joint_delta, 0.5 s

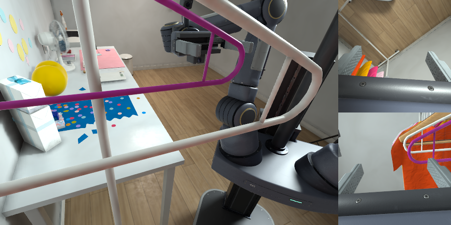R joints 43 -28 -9 117 79 96 76, 297 -274 580, 70 70 13, 71 -70 0, 110. L joints 76 -20 77 71 0 114 0, 317 201 553, 0 0 -100, 0 100 0, 110. Torso joints 522. Camera 674 -239 667, -78 -28 -55, -37 92 7

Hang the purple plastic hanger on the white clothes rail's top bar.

done
